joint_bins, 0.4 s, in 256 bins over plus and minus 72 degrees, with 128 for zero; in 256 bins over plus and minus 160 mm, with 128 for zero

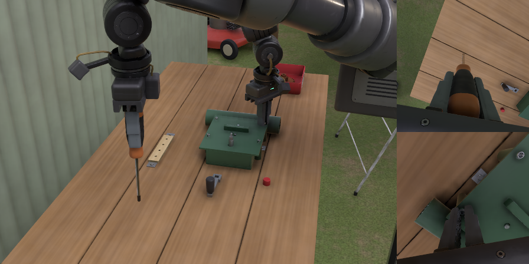R joints 92 14 -127 132 -59 -21 -129, 332 -157 64, 0 0 -100, 50 86 0, 8. L joints 131 53 -128 117 -76 19 -14, 451 390 293, 0 0 -100, 30 -95 0, 29. Torso joints 803. Base. Camera 98 1060 721, 29 -82 -49, -94 -33 -1

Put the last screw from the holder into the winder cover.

128 128 129 129 127 127 211 0 128 128 128 128 128 128 128 1 127 128 128 128
